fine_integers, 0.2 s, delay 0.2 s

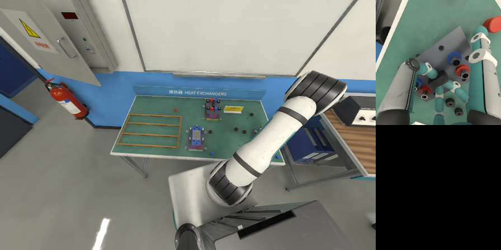R 293 -468 26, 1 0 -100, 57 82 0, 15, tips 0 -16 133, 99 -32 140, 7 13 133, -7 13 133, -90 -29 144. Base. Camera 11 163 829, 56 -16 -82, -27 -96 0
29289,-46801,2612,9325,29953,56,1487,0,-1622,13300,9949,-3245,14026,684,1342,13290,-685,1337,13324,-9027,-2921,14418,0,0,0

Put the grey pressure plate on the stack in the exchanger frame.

29318,-46769,4197,9326,29953,48,15,0,192,11722,10055,-3242,13956,284,-458,11890,-185,-463,11824,-8941,-2877,14456,2,4,2
